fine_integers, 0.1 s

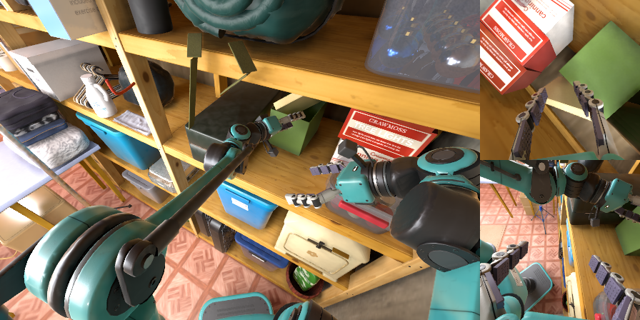R 317 -195 232, 50 55 -67, 66 -74 -11, 116. L 608 -276 211, 48 -86 -17, 37 37 -85, 56. Camera 53 -11 619, 68 -8 -73, -12 -99 0
31695,-19460,23163,-24218,-8539,-10054,11600,60808,-27569,21114,209,20037,-14673,5626

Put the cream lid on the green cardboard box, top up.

31684,-19463,23171,-24221,-8545,-10067,11599,60907,-27969,22031,2612,19210,-13686,5628
